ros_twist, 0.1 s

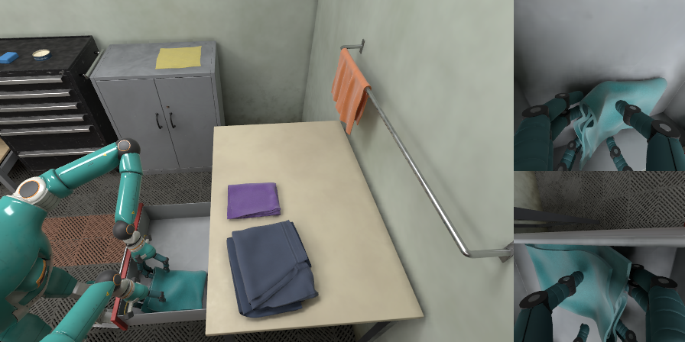R 514 31 705, 33 11 -94, -92 -20 -34, 45, tips 0 -31 145, 12 31 146, -12 30 146. L 492 141 706, 39 -21 -90, 91 20 35, 45, tips 0 32 145, 12 -30 147, -12 -30 146. Base. Camera 934 -275 1802, -9 67 -74, 99 13 0

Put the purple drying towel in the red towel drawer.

right_twist: {linear: {x: -0.022, y: -0.006, z: 0.056}, angular: {x: 0.01, y: 0.06, z: -0.01}}
right_gripper: {position: 0.045}
right_thumb: {thumb_x: 0.000, thumb_y: 0.000, thumb_z: 0.000}
right_index: {index_x: 0.000, index_y: 0.000, index_z: 0.000}
right_middle: {middle_x: 0.000, middle_y: 0.000, middle_z: 0.000}
left_twist: {linear: {x: -0.023, y: -0.005, z: 0.054}, angular: {x: -0.01, y: 0.12, z: 0.00}}
left_gripper: {position: 0.045}
left_thumb: {thumb_x: 0.000, thumb_y: 0.000, thumb_z: 0.000}
left_index: {index_x: 0.000, index_y: 0.000, index_z: 0.000}
left_middle: {middle_x: 0.000, middle_y: 0.000, middle_z: 0.000}
cmd_vel: {linear: {x: 0.000, y: 0.000}, angular: {z: 0.00}}
